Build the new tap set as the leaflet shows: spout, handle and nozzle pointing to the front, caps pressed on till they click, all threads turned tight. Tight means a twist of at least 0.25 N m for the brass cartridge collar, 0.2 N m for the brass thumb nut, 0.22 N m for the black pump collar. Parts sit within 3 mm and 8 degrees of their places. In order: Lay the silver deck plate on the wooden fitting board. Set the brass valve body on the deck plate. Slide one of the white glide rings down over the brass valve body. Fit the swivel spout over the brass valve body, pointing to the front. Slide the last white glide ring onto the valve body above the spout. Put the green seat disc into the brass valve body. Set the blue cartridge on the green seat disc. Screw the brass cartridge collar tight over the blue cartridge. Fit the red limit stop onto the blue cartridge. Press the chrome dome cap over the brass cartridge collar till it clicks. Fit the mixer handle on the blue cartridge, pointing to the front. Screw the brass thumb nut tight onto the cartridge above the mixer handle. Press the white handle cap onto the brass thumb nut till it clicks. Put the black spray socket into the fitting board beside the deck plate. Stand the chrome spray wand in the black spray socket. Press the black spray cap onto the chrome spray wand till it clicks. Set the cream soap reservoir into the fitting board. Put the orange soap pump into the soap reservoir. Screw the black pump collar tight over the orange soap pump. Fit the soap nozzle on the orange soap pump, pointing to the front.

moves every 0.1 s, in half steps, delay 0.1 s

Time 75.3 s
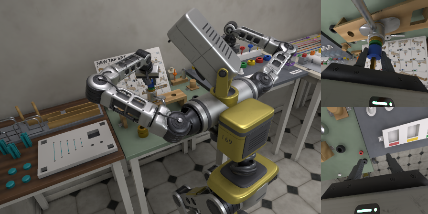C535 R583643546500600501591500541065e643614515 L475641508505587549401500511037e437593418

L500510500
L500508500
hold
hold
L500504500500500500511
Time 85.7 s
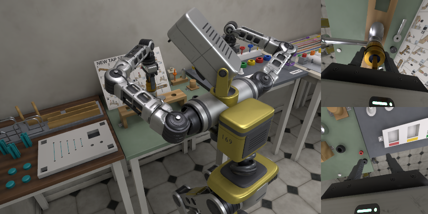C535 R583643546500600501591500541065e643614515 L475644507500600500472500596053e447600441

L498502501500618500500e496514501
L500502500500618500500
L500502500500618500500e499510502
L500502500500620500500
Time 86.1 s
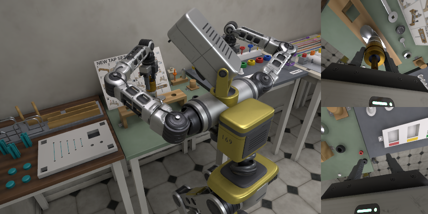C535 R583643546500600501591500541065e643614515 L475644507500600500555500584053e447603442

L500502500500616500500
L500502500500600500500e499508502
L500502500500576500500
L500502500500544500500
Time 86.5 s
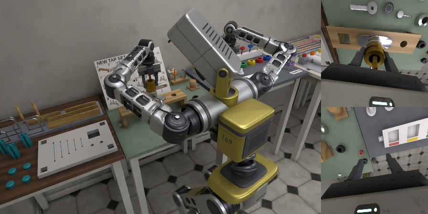C535 R583642546500600501591500541065e643614515 L475644507500600500598500521053e446605443

hold
hold
hold
L501502502500472500510
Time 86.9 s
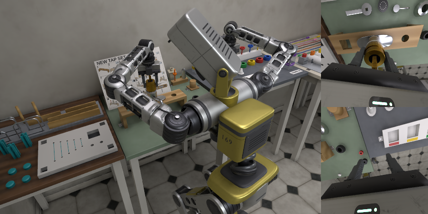C535 R583643546500600501591500541065e643614515 L475644507500600500600500509053e446606443

L501502502500442500509
L501502502500414500500e501490498
L500500500500398500500
L500498500500390500500e503484495
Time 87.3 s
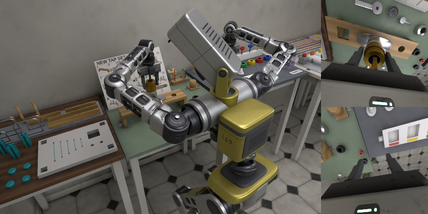C535 R583642546500600501591500541065e643614515 L475645507500600500585500553062e446605443

L500500500500388500500
L500500500500388500500
L500500500500388500500e503484497
L500500500500388500500
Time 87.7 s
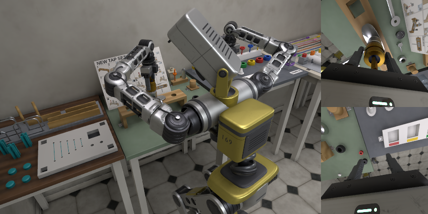C535 R583643546500600501591500541065e643614515 L475645507500600500519500598062e447603442

L502498499500388500500
L500500500500388500500
L500500500500388500500e503484495
L500500500500388500500
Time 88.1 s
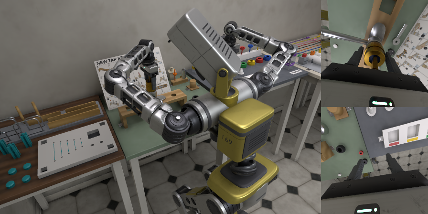C535 R583643546500600501591500541065e643614515 L475645507500600500441500580062e447600441

L500500500500388500500
L500502500500388500500e505484495
L500500500502388499500
L500498500502388499500e507480494
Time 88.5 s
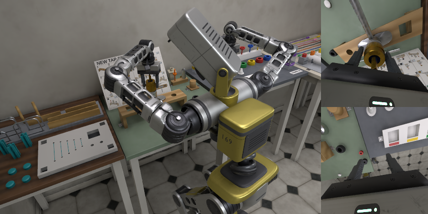C535 R583643546500600501591500541065e643613515 L475645507500600500401500511062e448597440

L498500501500388500500
L500500500500388500500
L500500500500388500500e510480497
L500500500500388500500
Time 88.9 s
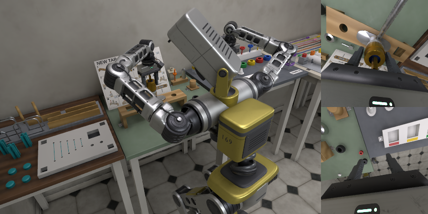C535 R583643546500600501591500541065e643614515 L475645507500600500425500434062e449593439

L500498500500388500500
L500500500500390500500e511480495
L500500500502390499500
L500500500502388499500e514478496
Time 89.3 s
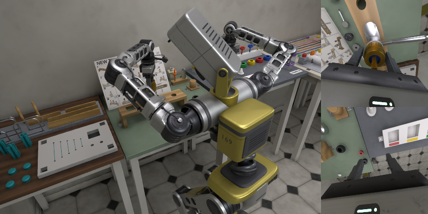C535 R583643546500600501591500541065e643614515 L474645507499600500497500400062e452589439

L500500500500390500500
L500500500500406500500
L500500500500432500488
L500500500500486500500e504494499
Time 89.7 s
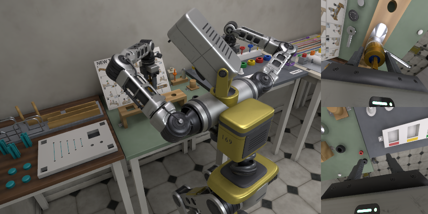C535 R583643546500600501591500541065e643614515 L474645507499600500564500424062e454585438

L500500500500542500500
L500500500500582500500
L500500500500602500500e488518501
L500500500500610500500
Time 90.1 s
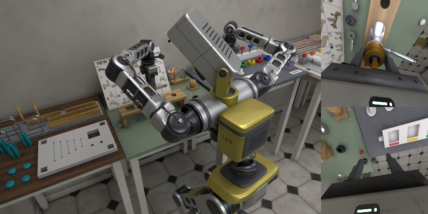C535 R583643546500600501591500541065e643614515 L474645507499600500534500406054e453586438

L500500500500612500500
L500500500499612498500e488518503
L500500500500612500500
L500500500500612500500
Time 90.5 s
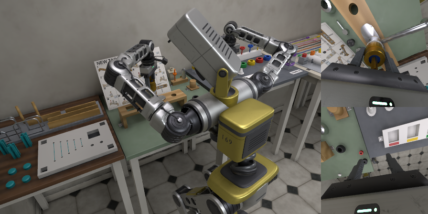C535 R583642546500600501591500541065e643614515 L475645507500600501455500411053e451590439

L501500502500612500500e493518504
L501492502500612500500
L500492500500612500500
L500492500500612500500e494512502
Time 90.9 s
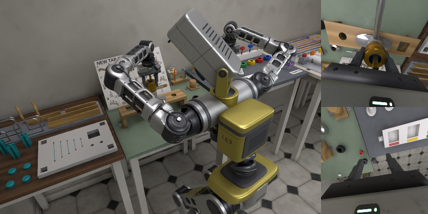C535 R583643546500600501591500541065e643614515 L474646507500600500404500473053e449594440

L502492499502612499500e496506501
L502492499500612500500
L502494499500612500500
L500494500500612500500e497512505
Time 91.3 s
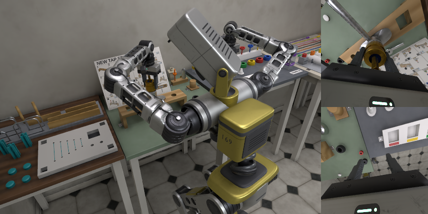C535 R583643546500600501591500541065e643614515 L475646507500600500415500552053e448598440

L500494500500612500500
L500494500500612500500
L500496500500612500500e499510502
L500496500502612499500
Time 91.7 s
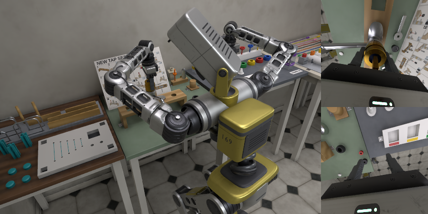C535 R583643546500600501591500541065e643614515 L475646507501600499480501598053e447601442

L500496500502612501500
L500496500501612502500e498510501
L500496500500612500500
L500496500500612500500e501504502
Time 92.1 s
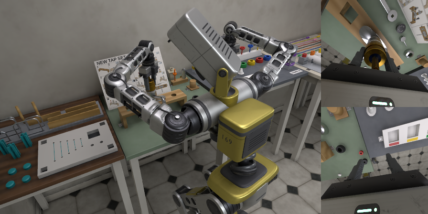C535 R583643546500600501591500541065e643614515 L474646507500600499559500581053e446604442

L502494499500610500500
L502494499500594500500
L500494500500574500500
L500494500502542499500
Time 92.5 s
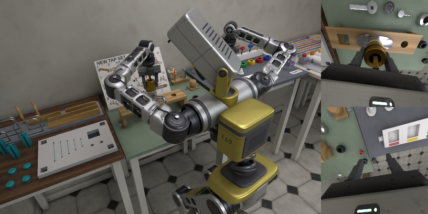C535 R583643546500600501591500541065e643614515 L474646507500600499598500521053e446606443

hold
L500494500500502500500
hold
hold
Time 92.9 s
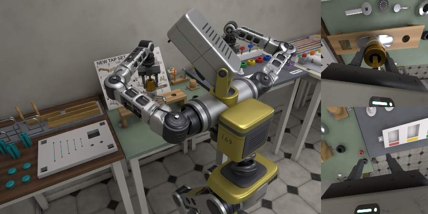C535 R583643546500600501591500541065e643614515 L474646507500600499600500509053e446607443

L502494499500472500510e501490498
L502494499500442500509
L500496500500416500500
L500504500500398500500e501490496
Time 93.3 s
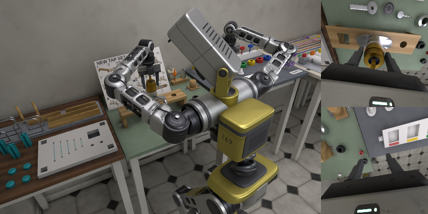C535 R583642546500600501591500541065e643613515 L475645507500600500593500536062e446605443

L500502500500390500500
L499500498500388500500
L499502498500388500500e501488498
L500500500500388500500
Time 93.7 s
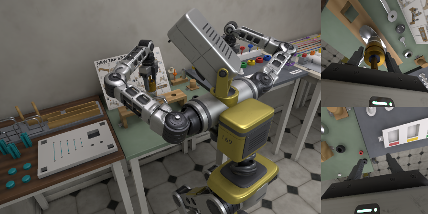C535 R583643546500600501591500541065e643614515 L475645507501600500538500592062e446604442

L501498502500388500500
L500500500498388501500e503488495
L500500500500388500500
L500500500500388500500e505482495
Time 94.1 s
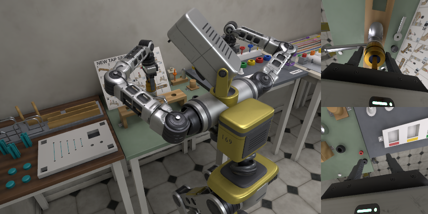C535 R583643546500600501591500541065e643614515 L474645507500600500458500591062e447601441

L500502500499388498500
L500500500500388500500
L500500500500388500500e505482497
L500498500500390500500
